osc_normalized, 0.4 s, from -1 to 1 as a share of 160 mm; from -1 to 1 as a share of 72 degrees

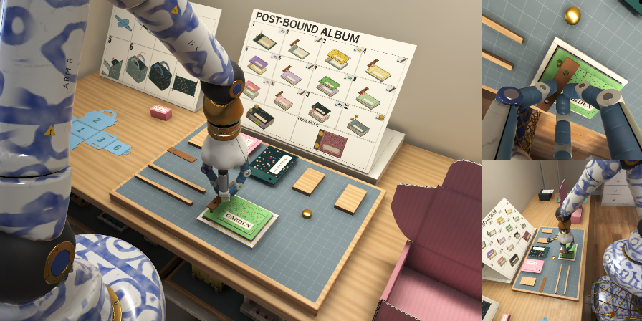R 441 -7 84, 0 0 -100, 0 -100 0, 7, tips 0 -15 147, 7 7 144, -7 6 145. Base. Camera -47 -367 658, 65 43 -63, 55 -83 0

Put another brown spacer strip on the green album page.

[0.000, 0.043, -0.018, 0.006, -0.003, 0.000, 1.00, 0.000, 0.000, 0.000, 0.000, 0.000, 0.000, 0.000, 0.000, 0.000, 0.000, 0.000, 0.000]
